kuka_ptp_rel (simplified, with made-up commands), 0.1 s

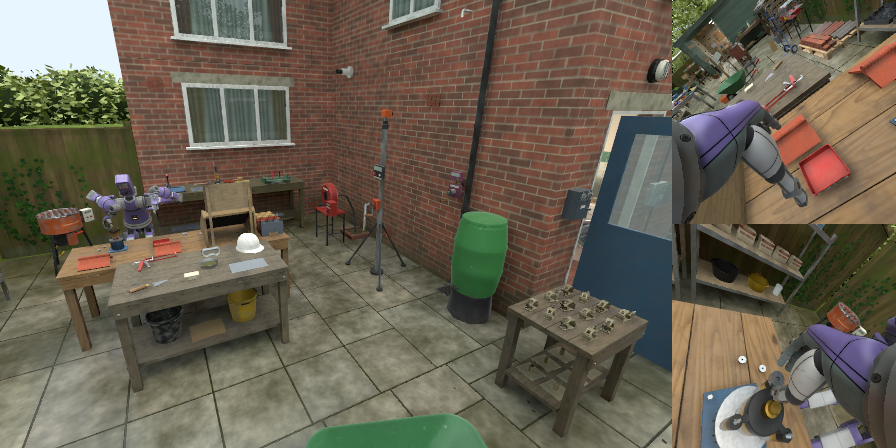R joints 158 15 -131 82 126 -107 173, 499 -155 988, 0 0 -100, -58 -81 0, 32, tips 15 23 124, 24 71 126, 7 71 126, -10 40 66. L joints 134 64 -65 114 80 -96 48, 499 253 1097, 0 0 -100, -100 0 0, 72, tips 15 12 123, 15 -106 124, 6 -44 74, -10 -40 66. Torso joints 336. Base. Camera 4046 599 2097, -86 39 -34, 41 91 1

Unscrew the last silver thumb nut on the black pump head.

R: PTP_REL {A1 -0.04, A2 -0.24, A3 -0.57, A4 0.10, A5 0.18, A6 0.63, A7 -0.10}
R: GRIP(25.7)
R: SET_thumb({thumb_x -0.1, thumb_y 4.1, thumb_z 0.0})
R: SET_index({index_x 0.0, index_y -3.0, index_z 0.0})
R: SET_middle({middle_x 0.0, middle_y -3.0, middle_z 0.0})
L: PTP_REL {A1 0.01, A2 -0.03, A3 0.01, A4 -0.05, A5 0.00, A6 -0.01, A7 -0.03}
